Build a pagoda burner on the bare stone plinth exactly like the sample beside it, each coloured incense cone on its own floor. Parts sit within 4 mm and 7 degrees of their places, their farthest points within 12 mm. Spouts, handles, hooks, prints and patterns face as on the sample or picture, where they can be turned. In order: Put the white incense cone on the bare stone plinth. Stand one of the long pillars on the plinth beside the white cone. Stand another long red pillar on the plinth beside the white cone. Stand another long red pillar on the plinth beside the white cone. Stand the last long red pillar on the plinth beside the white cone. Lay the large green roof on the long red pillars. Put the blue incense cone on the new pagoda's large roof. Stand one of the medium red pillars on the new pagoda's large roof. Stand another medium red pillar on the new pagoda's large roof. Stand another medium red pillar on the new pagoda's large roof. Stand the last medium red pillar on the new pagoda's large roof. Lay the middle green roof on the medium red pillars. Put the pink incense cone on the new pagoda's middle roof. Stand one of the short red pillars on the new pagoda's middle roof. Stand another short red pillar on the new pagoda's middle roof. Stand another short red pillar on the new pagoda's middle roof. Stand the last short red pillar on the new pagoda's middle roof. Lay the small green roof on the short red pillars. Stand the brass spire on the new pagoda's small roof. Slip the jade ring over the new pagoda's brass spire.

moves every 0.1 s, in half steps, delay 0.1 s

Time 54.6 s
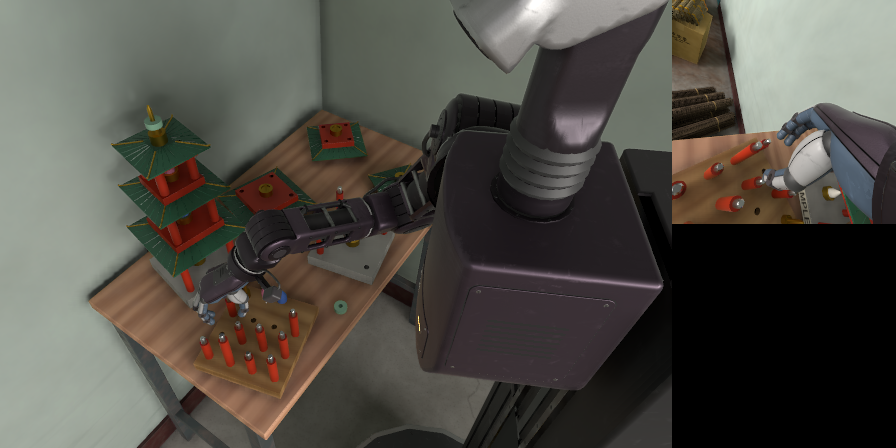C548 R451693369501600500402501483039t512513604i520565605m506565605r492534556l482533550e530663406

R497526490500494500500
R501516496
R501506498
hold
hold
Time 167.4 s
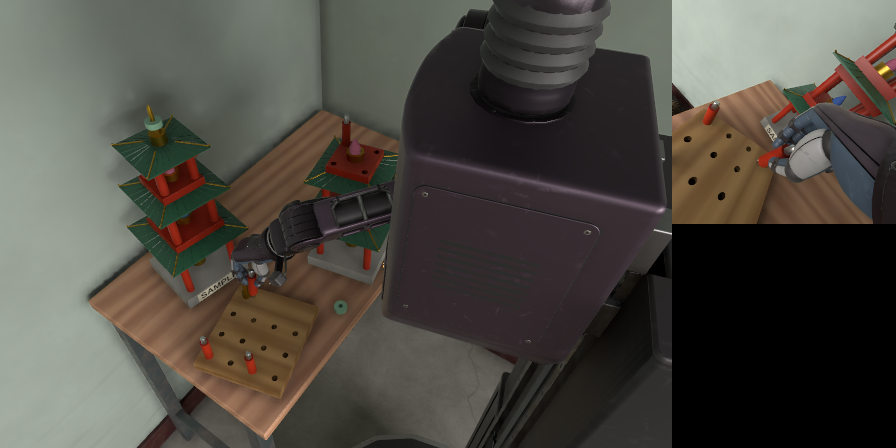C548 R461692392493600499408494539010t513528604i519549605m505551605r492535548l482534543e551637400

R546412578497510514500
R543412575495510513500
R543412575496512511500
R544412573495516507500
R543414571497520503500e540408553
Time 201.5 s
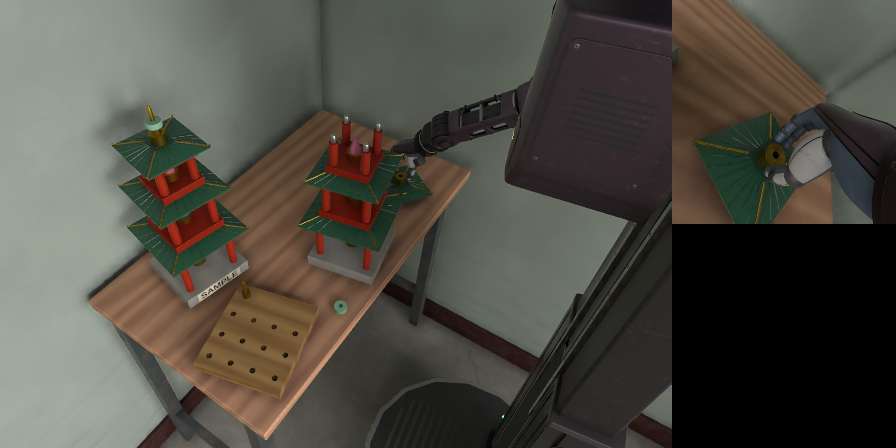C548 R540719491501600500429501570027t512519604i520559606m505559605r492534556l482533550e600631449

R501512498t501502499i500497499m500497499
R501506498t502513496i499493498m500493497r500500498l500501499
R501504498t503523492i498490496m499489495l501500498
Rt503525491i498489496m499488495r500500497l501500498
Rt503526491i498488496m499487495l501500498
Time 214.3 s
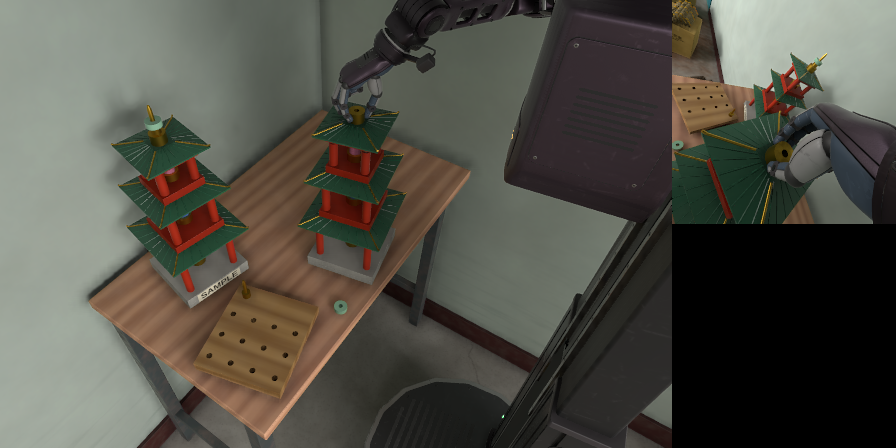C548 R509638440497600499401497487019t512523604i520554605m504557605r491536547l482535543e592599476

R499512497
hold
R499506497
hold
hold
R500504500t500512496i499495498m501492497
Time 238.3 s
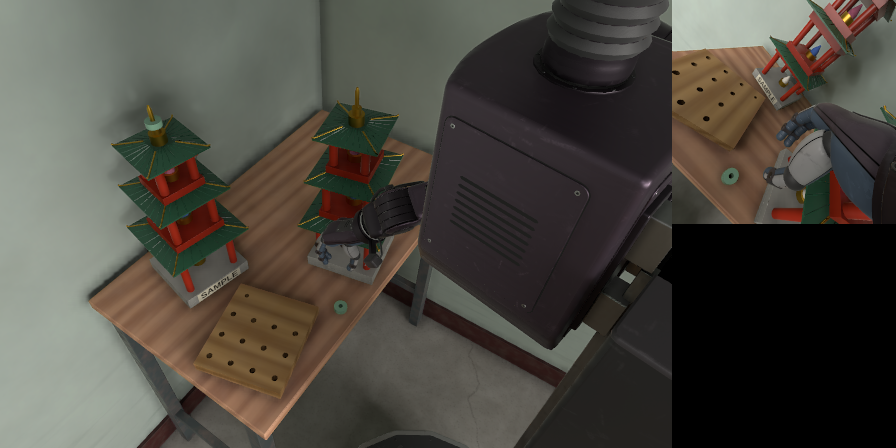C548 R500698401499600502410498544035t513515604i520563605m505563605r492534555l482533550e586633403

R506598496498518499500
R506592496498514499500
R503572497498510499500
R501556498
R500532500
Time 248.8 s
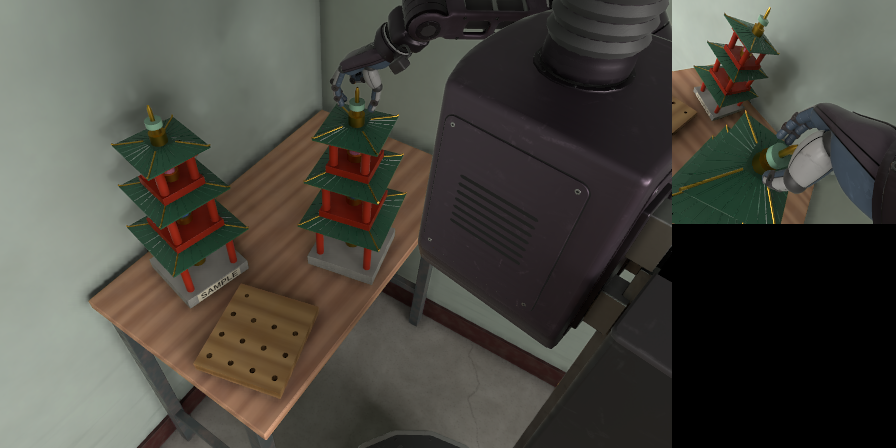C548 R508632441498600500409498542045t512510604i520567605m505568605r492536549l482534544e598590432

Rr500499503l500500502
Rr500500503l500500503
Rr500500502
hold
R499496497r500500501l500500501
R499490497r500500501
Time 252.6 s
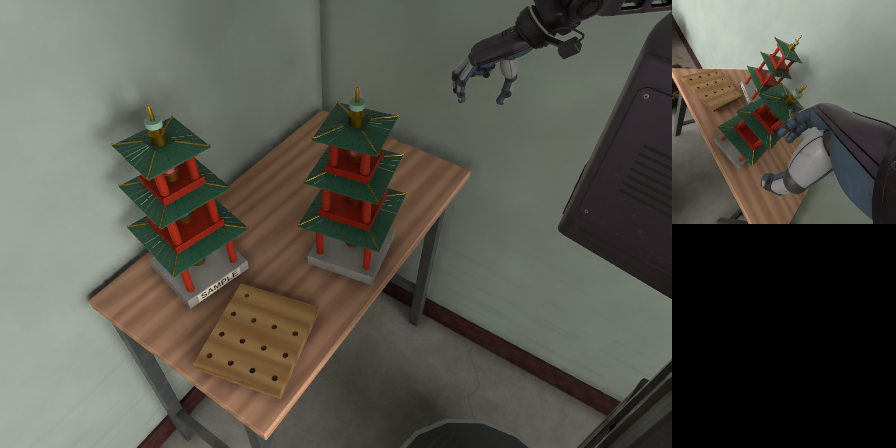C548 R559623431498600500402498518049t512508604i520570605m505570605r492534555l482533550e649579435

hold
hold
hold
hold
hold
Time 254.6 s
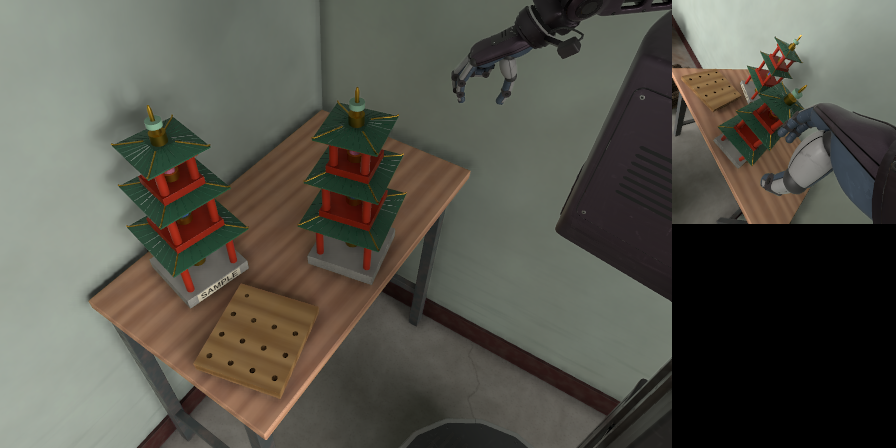C548 R559623432498600500402498518049t512508604i520570605m505570605r492534555l482533550e649578435

done
